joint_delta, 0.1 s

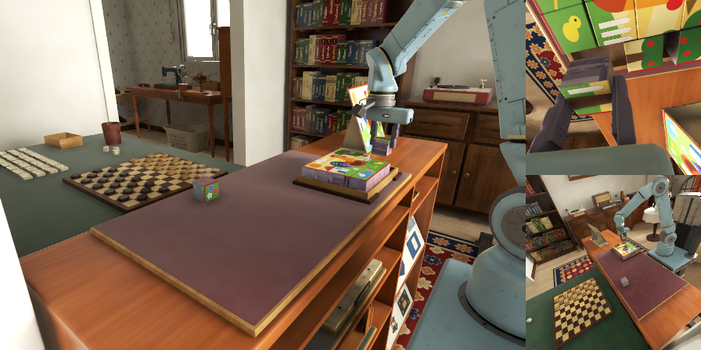R joints 21 14 -14 114 -11 61 34, 407 -224 102, 0 1 -100, 100 2 0, 39. Torso joints 348. Base. Camera 125 609 309, 58 -74 -34, -78 -62 0

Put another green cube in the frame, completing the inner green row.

R511500513501497498505490 B500500500
